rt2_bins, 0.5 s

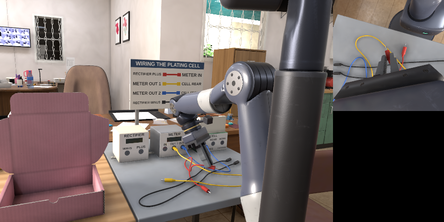R 414 -50 75, -41 -30 -86, -58 81 -1, 12. Base. Camera -258 402 396, 90 -39 -18, -39 -92 3

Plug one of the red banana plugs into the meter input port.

0 153 133 127 129 128 204 255 128 128 128
